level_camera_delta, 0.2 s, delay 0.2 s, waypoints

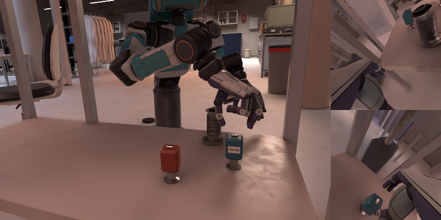R 170 198 558, 0 100 0, 95 0 -30, 51, tips 15 14 122, 24 81 123, 6 81 123, -9 31 78, -18 32 70. L 299 278 869, 0 100 0, -42 0 91, 93, tips 15 10 122, 21 -103 119, 4 -105 123, -13 -106 119, -28 -101 98. Camera 777, -1 27 96, 100 5 0

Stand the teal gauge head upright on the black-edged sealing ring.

R499514502500500500504t500497499i500503500m500503499r500500500l500500500 L501500500500500500500
